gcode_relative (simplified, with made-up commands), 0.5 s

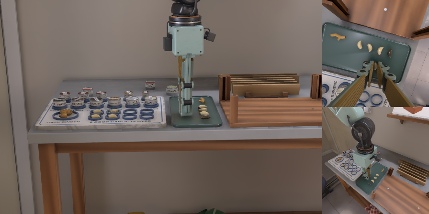R 419 -833 30, 0 -1 -100, -99 -13 0, 13. Camera -1024 -741 472, 96 -1 -29, -2 -100 -1

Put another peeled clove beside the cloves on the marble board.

G91 G1 X-8.1 Y40.8 Z33.4 A0.3 B-0.1 C-0.5 S10.7
